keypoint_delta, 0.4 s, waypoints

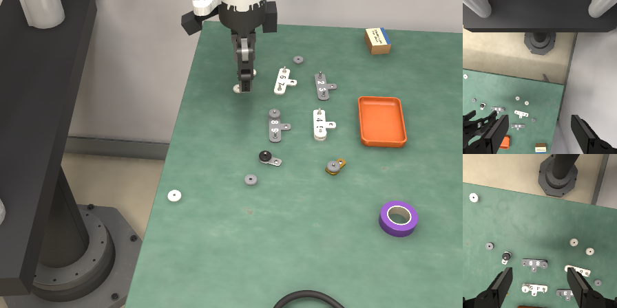R 4 596 737, 1 100 1, -3 -1 100, 77. L -114 407 950, 0 100 0, -3 0 100, 85. Camera 730, -2 74 67, 100 3 0

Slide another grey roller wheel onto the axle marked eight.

R489492498497499490497500507 L500500500500500499500500499
